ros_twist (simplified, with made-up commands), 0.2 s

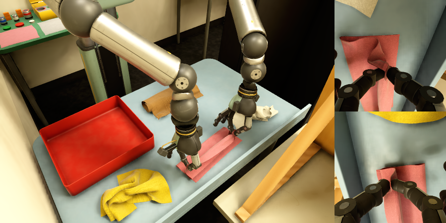R 693 -84 63, 16 -1 -99, -99 0 -16, 0, tips 0 -9 144, 23 77 145, 0 8 146, -23 78 145. L 689 148 62, 15 -25 -96, 99 4 15, 0, tips 0 4 145, 23 -77 145, 0 -11 149, -23 -78 145. Base. Camera 984 -375 714, -58 41 -70, 60 80 -2

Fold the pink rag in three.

right_twist: {linear: {x: 0.066, y: -0.002, z: 0.051}, angular: {x: 0.03, y: -0.27, z: 0.00}}
right_gripper: {position: 0.001}
right_thumb: {thumb_x: 0.000, thumb_y: 0.000, thumb_z: 0.000}
right_index: {index_x: 0.000, index_y: 0.000, index_z: 0.000}
right_middle: {middle_x: 0.000, middle_y: 0.000, middle_z: 0.000}
right_ring: {ring_x: 0.000, ring_y: 0.000, ring_z: 0.000}
left_twist: {linear: {x: 0.050, y: 0.011, z: 0.054}, angular: {x: -0.53, y: -0.19, z: 0.09}}
left_gripper: {position: 0.000}
left_thumb: {thumb_x: 0.000, thumb_y: 0.000, thumb_z: 0.000}
left_index: {index_x: 0.000, index_y: 0.000, index_z: 0.000}
left_middle: {middle_x: 0.000, middle_y: 0.000, middle_z: 0.000}
left_ring: {ring_x: 0.000, ring_y: 0.000, ring_z: 0.000}
cmd_vel: {linear: {x: 0.000, y: 0.000}, angular: {z: 0.00}}
